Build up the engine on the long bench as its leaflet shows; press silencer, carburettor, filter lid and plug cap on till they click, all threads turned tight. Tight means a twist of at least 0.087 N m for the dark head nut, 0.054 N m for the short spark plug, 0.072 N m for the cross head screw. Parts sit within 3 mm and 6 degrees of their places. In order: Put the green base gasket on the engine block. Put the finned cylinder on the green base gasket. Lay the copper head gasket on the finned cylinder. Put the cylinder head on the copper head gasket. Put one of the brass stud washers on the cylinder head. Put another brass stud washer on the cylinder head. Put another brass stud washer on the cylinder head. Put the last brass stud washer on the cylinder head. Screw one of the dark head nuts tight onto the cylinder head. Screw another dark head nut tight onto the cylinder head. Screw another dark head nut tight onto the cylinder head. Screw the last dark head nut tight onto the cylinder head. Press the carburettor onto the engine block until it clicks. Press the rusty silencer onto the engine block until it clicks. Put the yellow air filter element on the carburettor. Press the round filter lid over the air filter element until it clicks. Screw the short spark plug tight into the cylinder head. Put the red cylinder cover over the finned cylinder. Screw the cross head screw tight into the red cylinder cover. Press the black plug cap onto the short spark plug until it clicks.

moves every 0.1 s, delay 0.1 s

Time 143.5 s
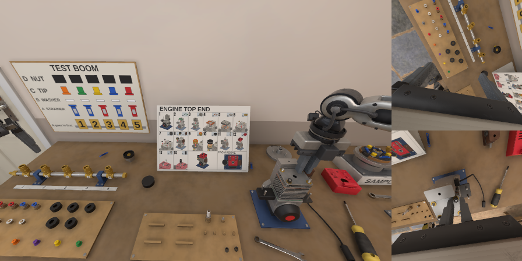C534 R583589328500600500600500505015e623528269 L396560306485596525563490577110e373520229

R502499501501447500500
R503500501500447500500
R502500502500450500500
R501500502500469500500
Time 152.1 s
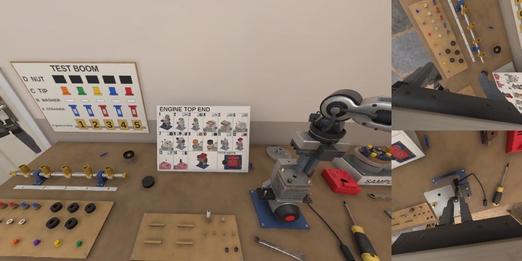C534 R582590328500600500600500499015e623528269 L396561306485596525563490577110e373520229

R502500501500453500500
R502499501500456500500
R502500500500472500500
R501500501500494500485
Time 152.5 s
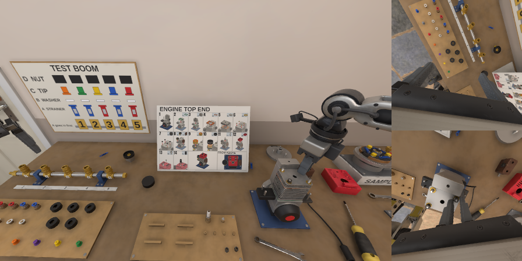C534 R583590328500600500578500562015e623528268 L396561306485596525563490577110e373520229

R499500500500521500500
R498500499500539500500
R498500499500530500500
R499500500500512500500
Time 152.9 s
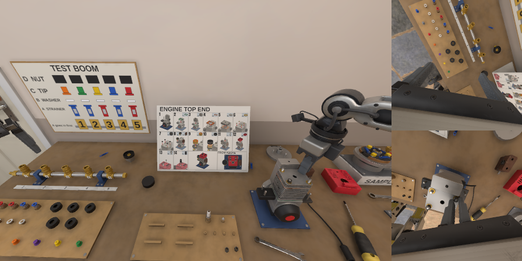C534 R583590328500600500589500545010e624528268 L396561306485596525563490577110e373520229

hold
R500500500
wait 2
R500500500500500500510
R500500500500500500505
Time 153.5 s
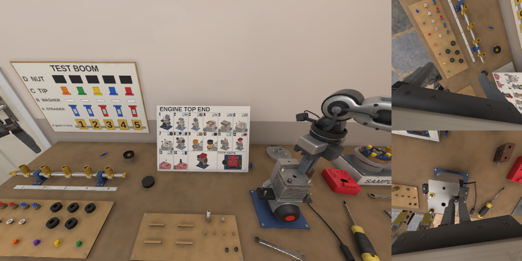C534 R583590328500600500594500535010e623529268 L396561306485596525563490577110e373520229

hold
hold
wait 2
R500494500
R499486501501499500500
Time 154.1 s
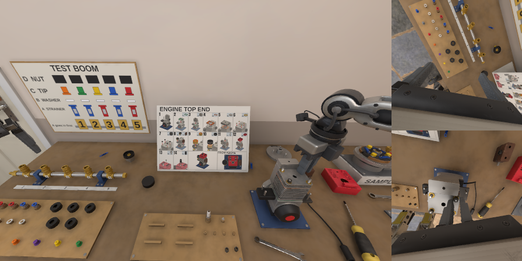C534 R583590328500600500594500535015e623528269 L396561306485596525563490577110e373520229

R494472504506497499500
R488459507511495497500e499490499
R483449511516492495500e498485500
R482447514519490493500
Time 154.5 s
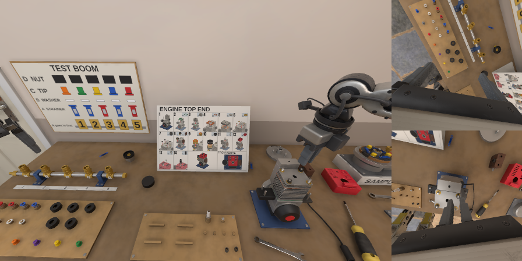C534 R580578330502600508592495539015e623526268 L396561306485596525563490577110e373520229

R490459511514492495500
R498475507507496498500
R502489503
R501497501
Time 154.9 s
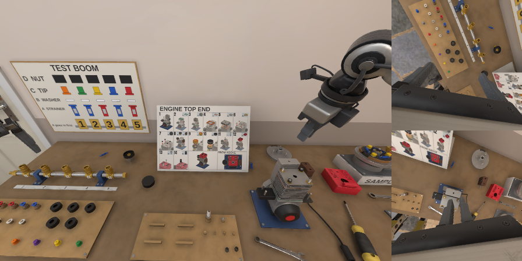C534 R576560334506596529587480546015e623522268 L396560306485596525563490577110e373520229

hold
hold
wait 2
B500500498
B500500490
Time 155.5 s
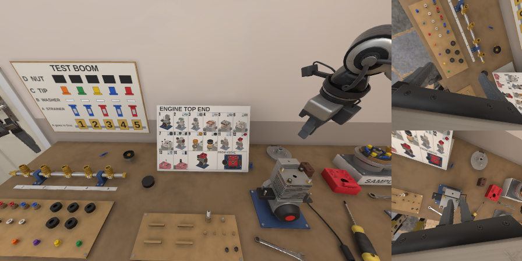C534 R576559334506595529587480546015e623521268 L396560306485596525563490577110e373520229

B501500480
B501500469
R501500500 L501500501 B502500459
B503500449
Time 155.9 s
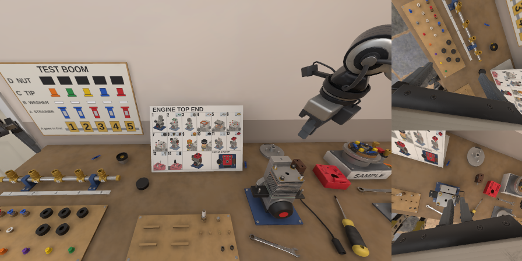C534 R576559334506596529587480546015e623521268 L396560306485596525563490577110e373520229

B503500441
R501500500 B503500434
R501500499 L501500500 B503500429
B504499425
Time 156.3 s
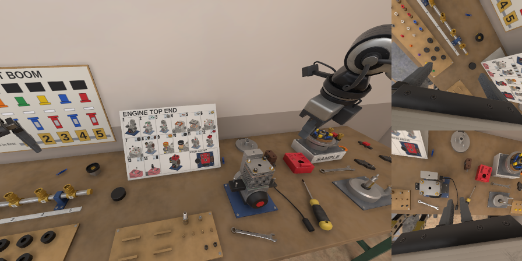C534 R576559334506596529587480546015e623522268 L397560307485596525563490577110e373520229

B504499422
B504500421
B504500421
B504500423
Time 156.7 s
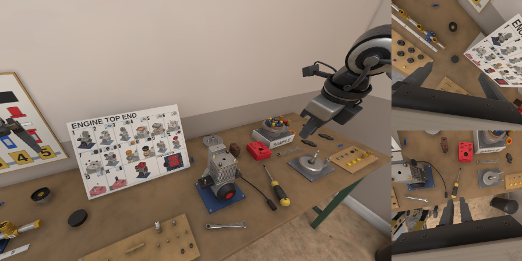C534 R576559334506596529587480546015e623522268 L397560307485596525563490577110e373520229

B504500426
B504500431
B503500438
B502500445
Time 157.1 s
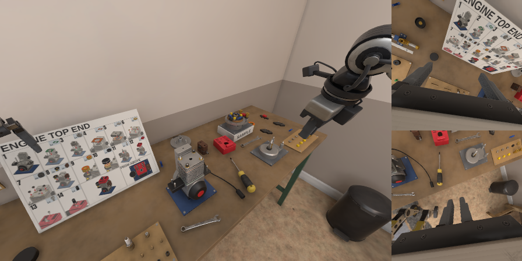C534 R576559334506595529587480546015e623522268 L397560307485596525563490577110e373520229

B502499453
R499500500 B502499462
L499500500 B502500473
B501501484
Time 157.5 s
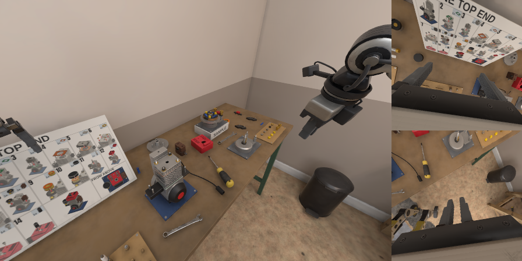C534 R576559334506595529587480546015e623522268 L397560307485596525563490577110e373520229

R498499501 L498500499
R499500501
R500500500
hold
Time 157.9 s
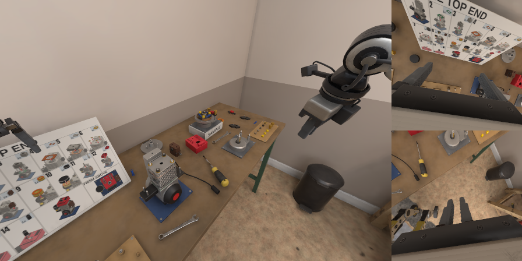C534 R576559335506595529587480546015e623521269 L396560306485596525563490577110e373520229

hold
L501501499
L507504497
L516509493500498499500
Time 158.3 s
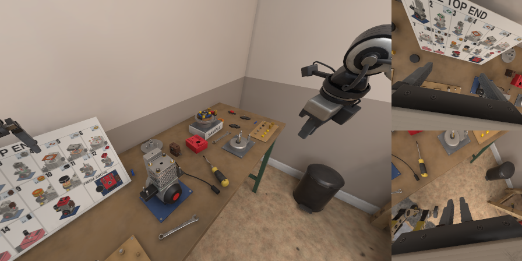C534 R576559334506596529587480546015e623521268 L397561306485596525563490577110e373520229

L529519488500490497500
L539528483500480494500
L545534481501469490500
L546537480501461488500e505493520
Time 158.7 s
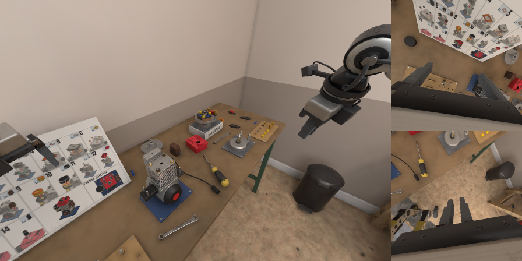C534 R576559334506596529587480546015e622521268 L410570300486596523545486588110e373520231

L544538480500456487500e508491526
L541537481499453488460e507497530
L539536482498452488460e510503534
L539536483498452489460e510512536
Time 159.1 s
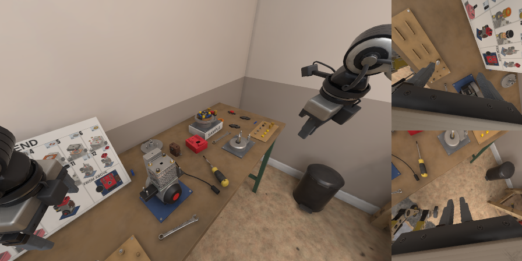C534 R576559334506595529587480546015e622521268 L429586292490598515478484596084e376518242

L539537483498452491460e514517540
L539539483497452492462e517518541
L539541482497453493500e520520541
L539543482497456494500
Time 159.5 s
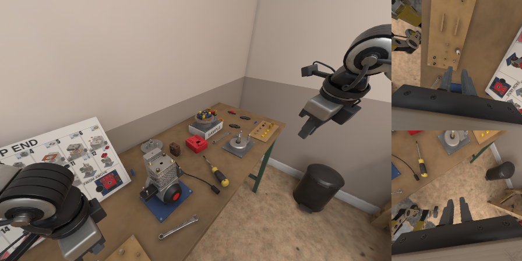C534 R576559334506596529587480546015e622521268 L446603285496600506419493559021e382523260

L536543484497464496500
L531542486497473497500
L522533490498484498500
L512523495
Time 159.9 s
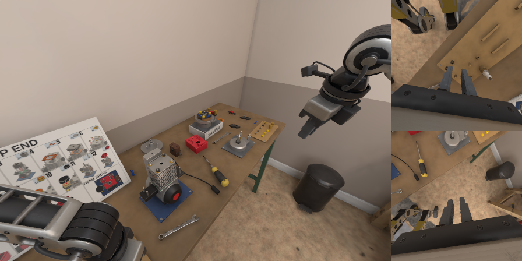C534 R576559334506596529587480546015e622521268 L461622278500600500401500515021e393538275

L505512498
L501504500501500500500
hold
hold
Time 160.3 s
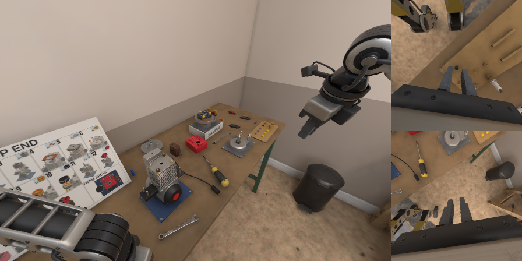C534 R576559334506596529587480546015e622521268 L463626277500600500401500512021e396544278

hold
L500500500
L500501500
L500504500500503500500e502499502
L500509501500506500500e502500503
L500514502500509500500
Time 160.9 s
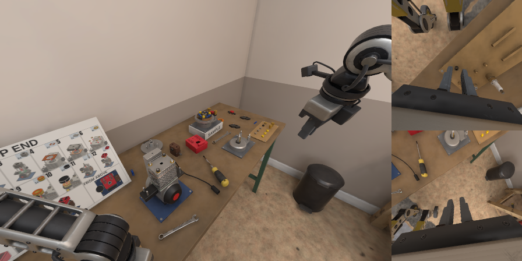C534 R576559334506596529587480546015e623521268 L463627277500600500401500515021e397543278

L500516501499509500500
L500511501
L500506501500502500500
hold
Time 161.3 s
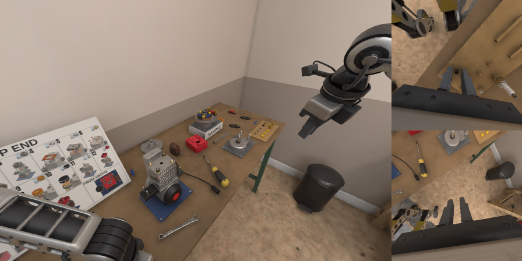C534 R576559334506596529587480546015e622521268 L463632278500600499403500524021e398545279

hold
L500500499500500499479
hold
L500500500500500500500
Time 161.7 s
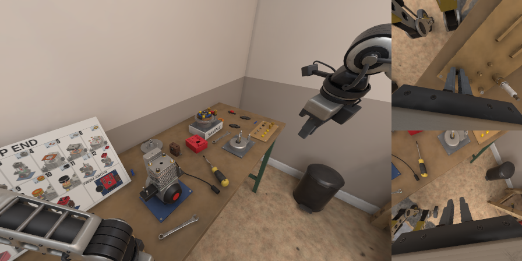C534 R576559334506596529587480546015e622521268 L463633278500600500403501525009e398546279

hold
hold
hold
L500494500
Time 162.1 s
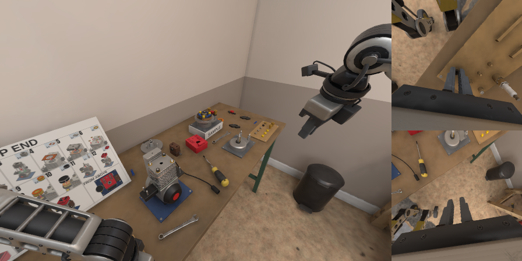C534 R576559334506596529587480546015e622521268 L463633278500600500403500525009e398546279

L500486501500499500500
L503475509500495500500
L506465519500488500500e500477503
L509458529500475500500e504475505
